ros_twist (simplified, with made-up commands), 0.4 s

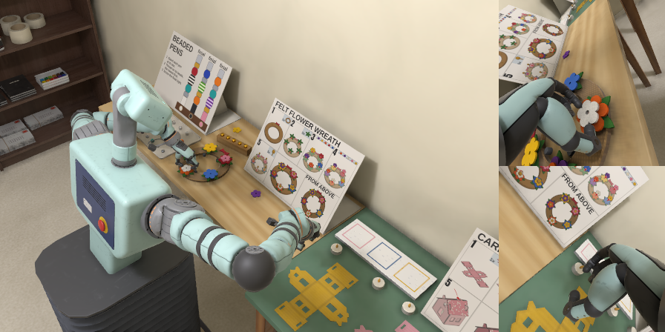R 423 -385 112, 1 0 -100, 99 10 1, 21, tips 13 16 91, 14 63 91, 5 37 62. L 391 208 23, 1 -3 -100, -50 87 -3, 20, tips 14 -16 90, 14 -59 92, 5 -37 59. Base. Camera -312 -992 1253, 48 57 -66, 77 -64 0

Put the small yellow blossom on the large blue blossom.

right_twist: {linear: {x: 0.000, y: 0.000, z: 0.000}, angular: {x: 0.00, y: 0.00, z: 0.00}}
right_gripper: {position: 0.021}
right_thumb: {thumb_x: 0.000, thumb_y: 0.000, thumb_z: 0.000}
right_index: {index_x: 0.000, index_y: 0.000, index_z: 0.000}
right_middle: {middle_x: 0.000, middle_y: 0.000, middle_z: 0.000}
left_twist: {linear: {x: -0.001, y: -0.001, z: 0.012}, angular: {x: 0.00, y: 0.00, z: 0.00}}
left_gripper: {position: 0.022}
left_thumb: {thumb_x: 0.000, thumb_y: -0.003, thumb_z: 0.000}
left_index: {index_x: 0.000, index_y: -0.005, index_z: -0.002}
left_middle: {middle_x: 0.000, middle_y: 0.000, middle_z: 0.005}
cmd_vel: {linear: {x: 0.000, y: 0.000}, angular: {z: 0.000}}
